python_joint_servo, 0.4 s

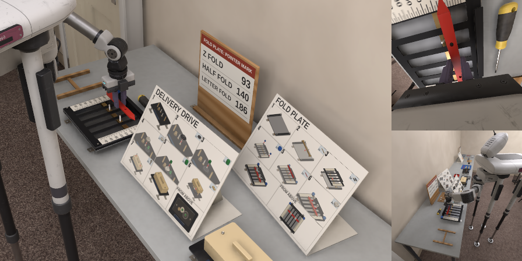R joints -58 108 113 135 93 61 38, 573 -17 864, 0 0 -100, 93 -38 0, 19. Torso joints 685. Base. Camera -598 -1050 1909, 69 41 -60, 53 -84 3
arm.servo_j([-1.004, 1.888, 1.980, 2.350, 1.623, 1.061, 0.665])
arm.gripper.move(0.019)
torso.move(0.685)
base.move(0.000, 0.000, 0.000)

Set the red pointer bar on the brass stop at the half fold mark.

arm.servo_j([-1.015, 1.892, 1.981, 2.354, 1.622, 1.060, 0.673])
arm.gripper.move(0.000)
